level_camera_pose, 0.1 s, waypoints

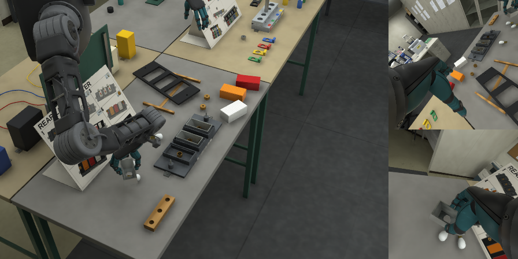R -246 1184 1103, -1 100 0, -96 -1 -26, 43, tips 15 15 124, 24 73 125, 7 73 125, -10 43 57. L -8 983 1803, 0 100 0, -57 0 82, 96, tips 15 12 123, 21 -106 124, 4 -106 125, -13 -107 122. Base. Camera 1280, 0 67 74, 100 0 0
R439796526499600500404499474043t500500500i500500500m500500500r500500500 L498746701500600500443500582096t500500500i500500500m500500500r500500500 B500500500

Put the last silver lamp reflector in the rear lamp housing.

R451794534499600500405499531028t502521496i499490498m500490497r500501499
